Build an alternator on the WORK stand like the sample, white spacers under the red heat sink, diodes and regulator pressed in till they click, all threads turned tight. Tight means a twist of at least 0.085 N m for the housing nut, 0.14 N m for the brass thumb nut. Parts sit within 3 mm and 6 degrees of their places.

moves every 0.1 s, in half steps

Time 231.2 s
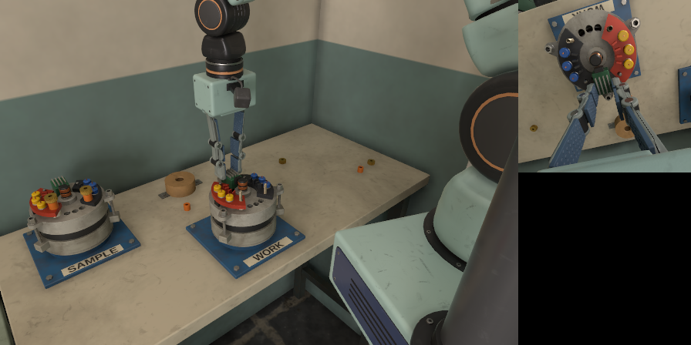C531 R485592410498600499422498438025e540460377

R500518500
R500520500501500498500
R502526501
R502532501
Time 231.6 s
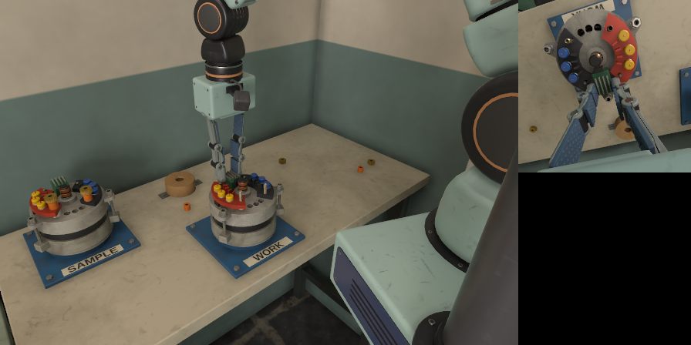C531 R485593410499600500422499438025e539461378

R502532501
hold
hold
R502514501
R502500501
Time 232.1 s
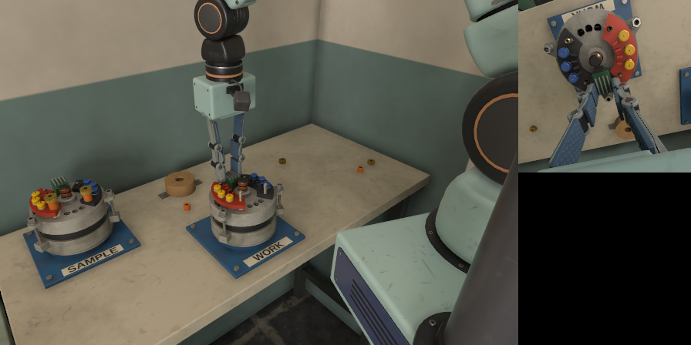C531 R485593410499600500422499438025e539461377

R502498501
hold
hold
hold
R502500501500500500510
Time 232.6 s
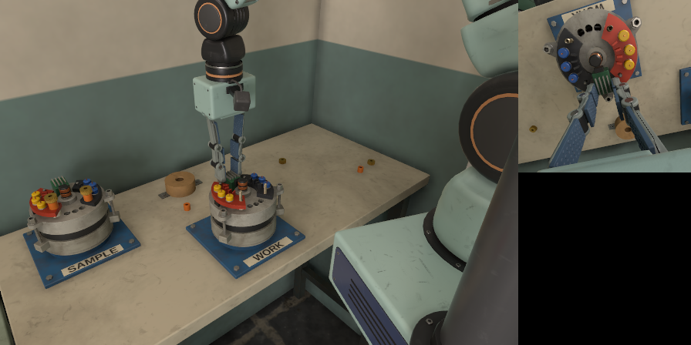C531 R485593410499600500422499438025e540460377

R502500501500500500506
hold
hold
R498500499
hold
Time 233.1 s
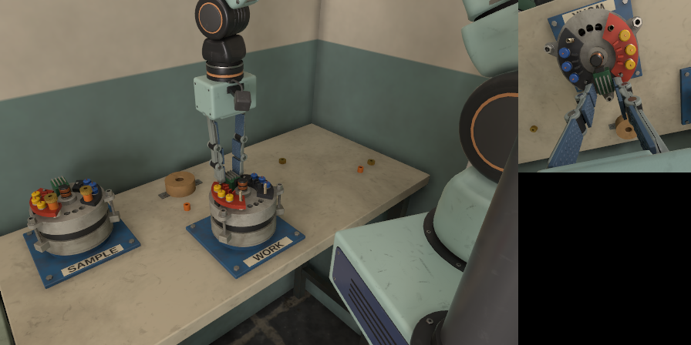C531 R485593410499600500422499438031e540460377

hold
R500500500
hold
R500498500
R500482500
R493470503500504500500
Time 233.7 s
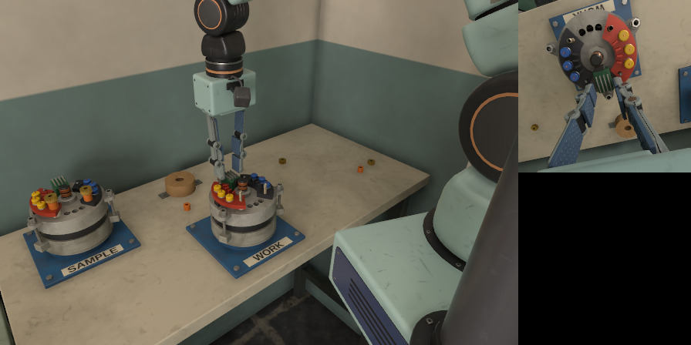C531 R485590410499600500422499438031e540460377

R462476516500518500500
R428496528498536499497
R416538533498550499500e426552527
R422574531500556500500e414568532
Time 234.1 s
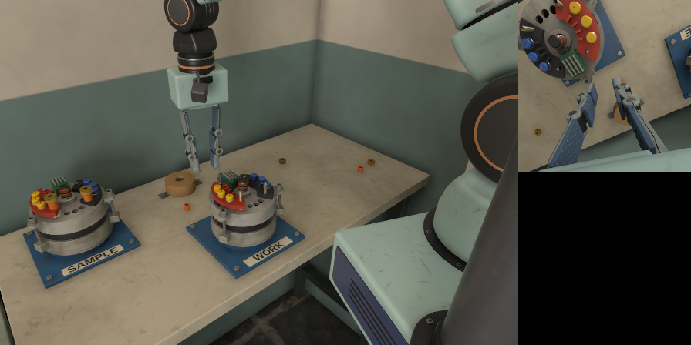C531 R470593416500600499407499463028e532465379

R432594526500556500500e415576530
R446594523500552500500
R462574516502540501500
R476548511502526501500
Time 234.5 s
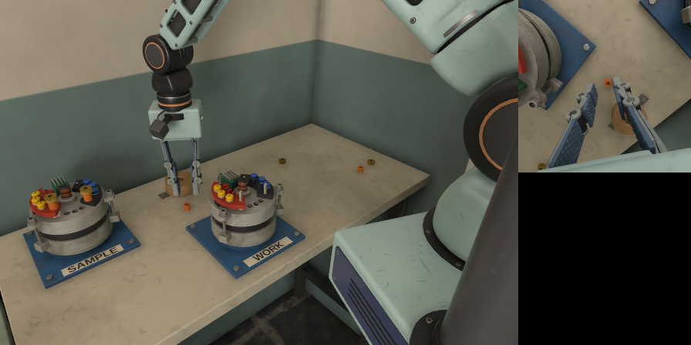C531 R460611420501600498400501496028e516481385

R490522505502514501500
hold
hold
R500500500
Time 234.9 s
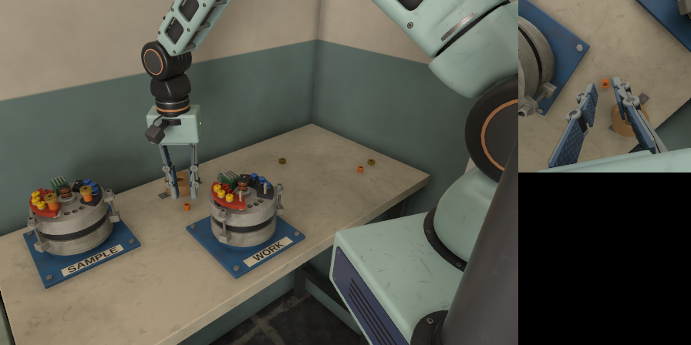C531 R459613420500600499400500500028e514483385

R500502500
R499508502
R501518503
R501530506500502500500
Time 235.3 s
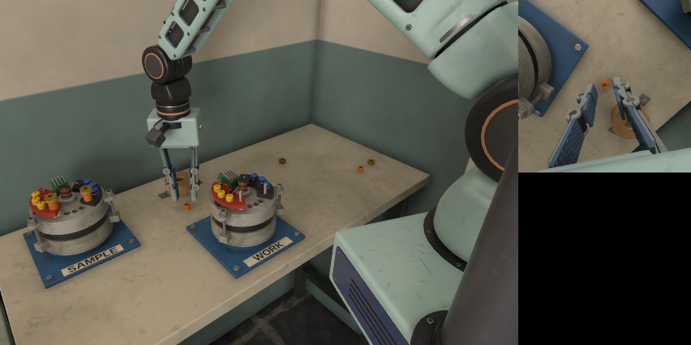C531 R459615421500600499400500500028e514484386

R503538507
R501532506
R501522503
R500510500
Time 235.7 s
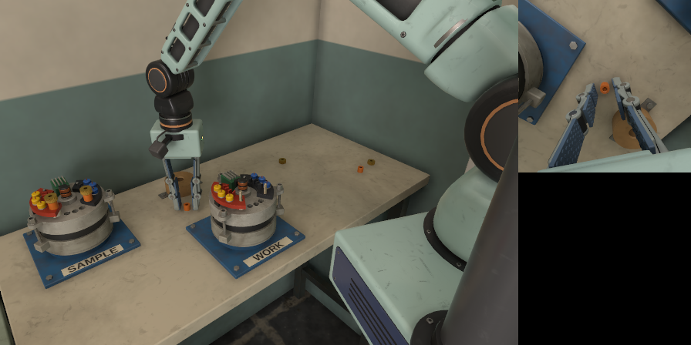C531 R460621422500600499400500501028e512489388

hold
hold
R500500500502500501472
hold
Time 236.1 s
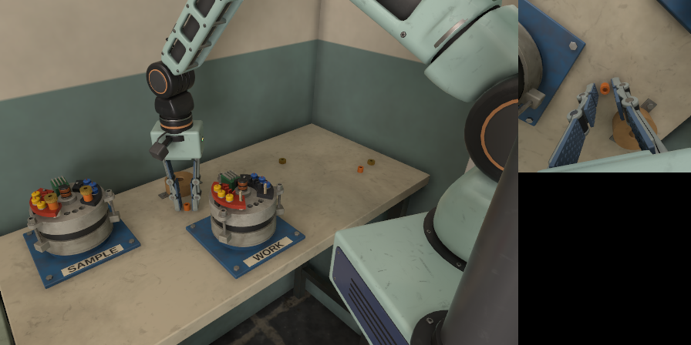C531 R460622421500600499400500501021e512488388

R500500500500500500500
hold
R500500500
hold
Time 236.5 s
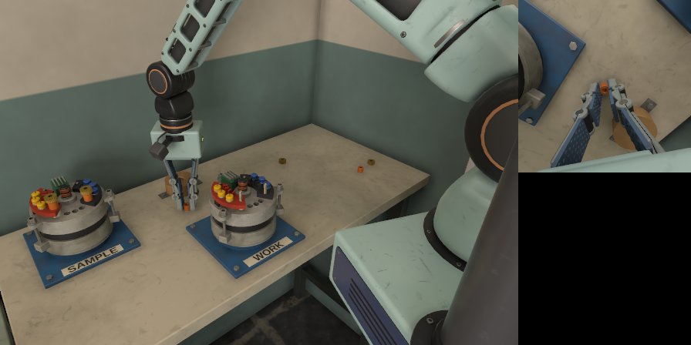C531 R460622421500600499400500501014e512488388

hold
hold
R500486500
R502470497500504500500
R513448487500526500500
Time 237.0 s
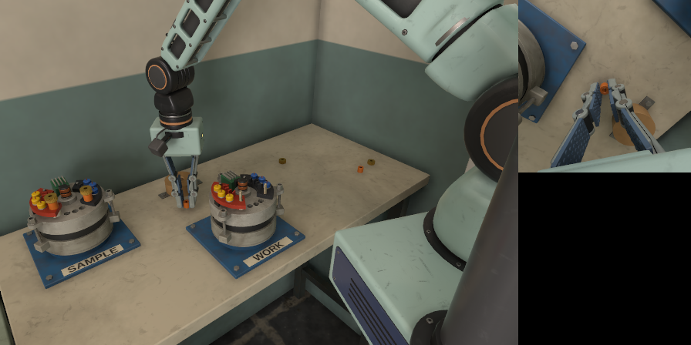C531 R460619421500600499400500502014e513486387

R525430475500552500500
R535420467500570500500
R538422462498578499500
R538424462498580499500e524436435
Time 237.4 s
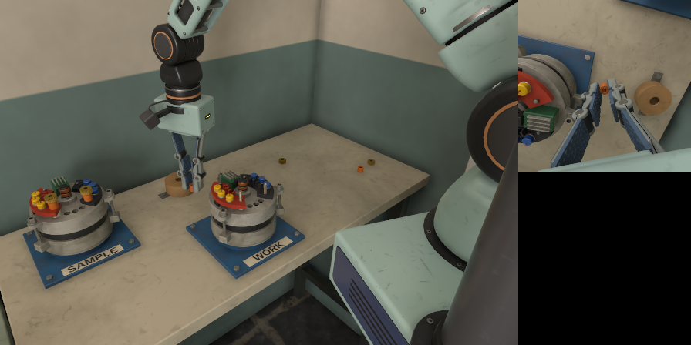C531 R466603415499600500412499547014e519472377

R540424462498582499500e526440431
R546432453498582499500
R553446448498580499500
R558460444499580497500
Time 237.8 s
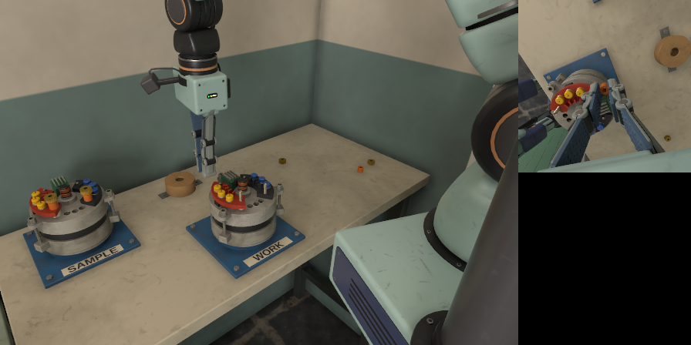C531 R476588406499600500454500589014e526459362

R561470439498580499500
R562480438498578499500
R560488441498572499500
R540504462498546499500
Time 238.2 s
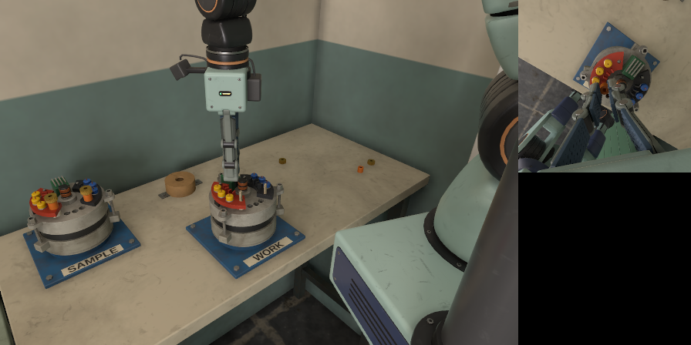C531 R489583393499600500510500600014e536450350

R520518479498522496500
R506516494
R500506500500500500500
hold
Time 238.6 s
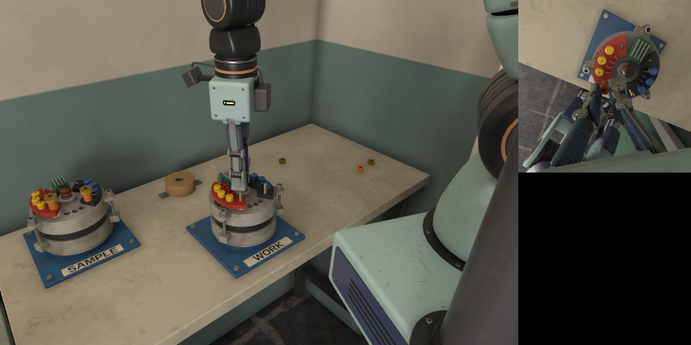C531 R492585390501600500520500598014e536450350

R500500500
R500504500
R500514500
R500526500500502500500
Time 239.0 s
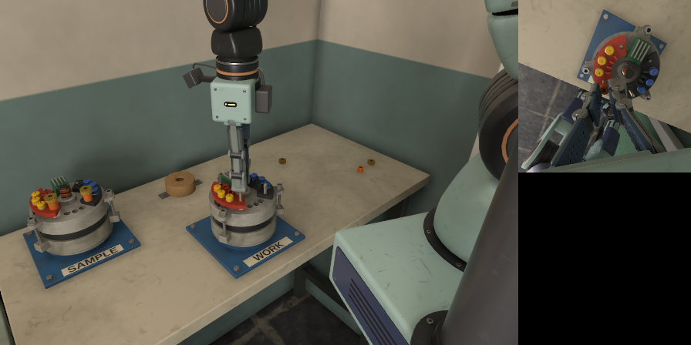C531 R492587390500600500519500598014e536451350

R500532500
R502530501
R502518501
hold
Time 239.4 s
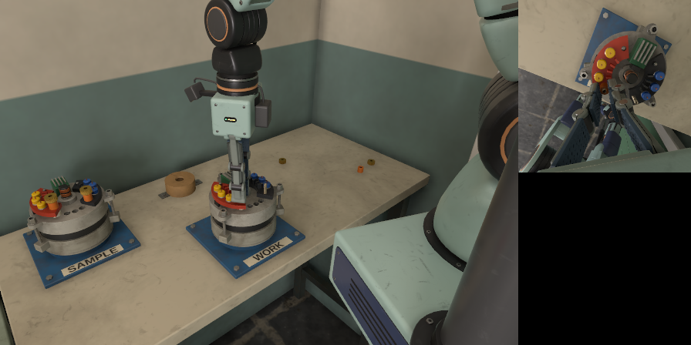C531 R492592390500600500520500598014e532453352

hold
R503500499500500500510
R503500499500500500507
hold
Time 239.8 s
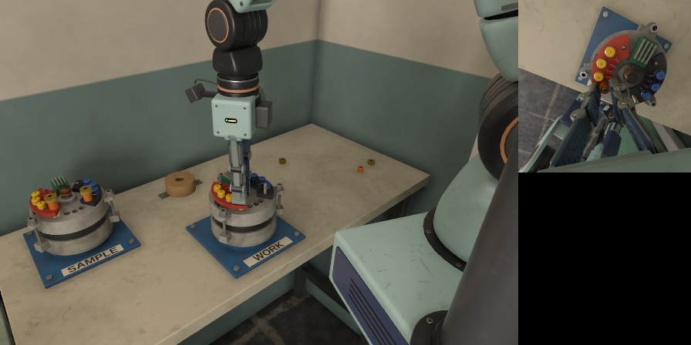C531 R492592390500600500520500598022e532453352

hold
hold
hold
R499486502
R502470504500502500500
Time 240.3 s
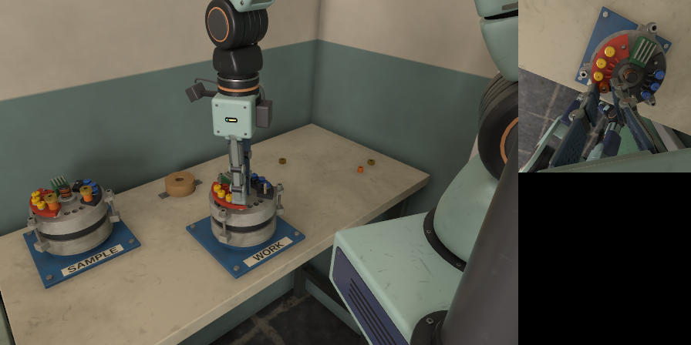C531 R492591390500600500520500598021e533452352

R519460519500508500500
R538464538500518500507
R559486560498528499500
R572510573498536499500e500506526
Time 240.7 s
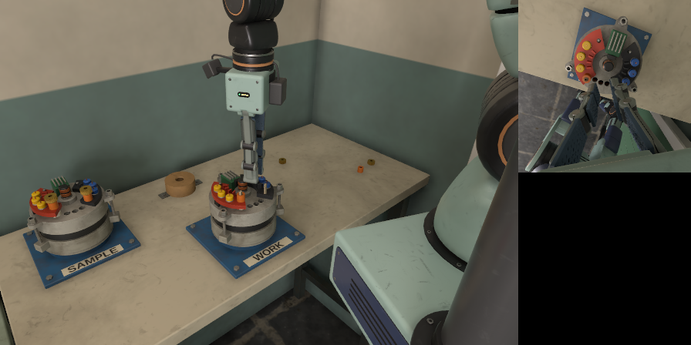C531 R500585398500600500532500595021e539450352

R580524580500540500500
R578528579501540498500
R580532580501540498500
R577534581500540500500
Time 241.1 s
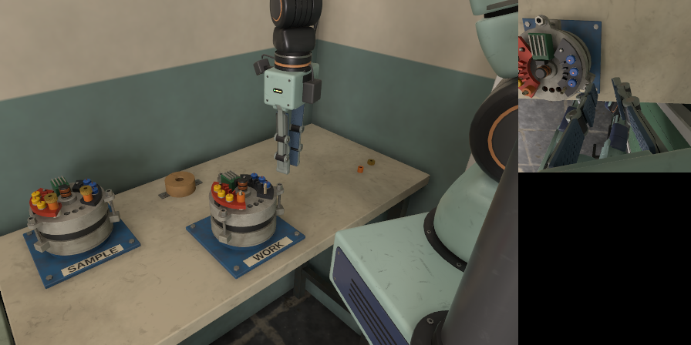C531 R517591416500600499559501581028e537454362

R580534580502540501500
R578534579503540499500
R578534579501540498500
R578534579501540498500
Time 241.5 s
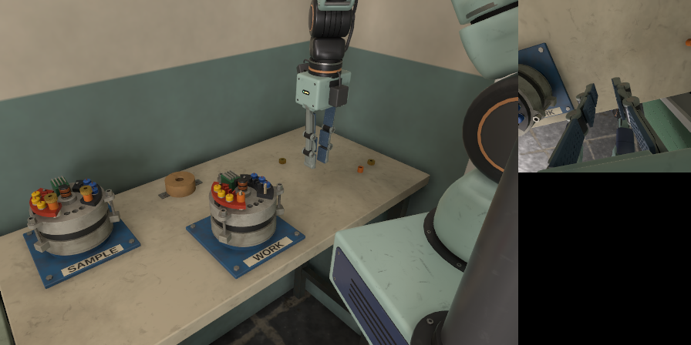C531 R534598433500600499580501559028e538461376

R580534580503540499500
R576532578503540499500e508546564
R576534578500540500500e509552565
R576534578500540500500
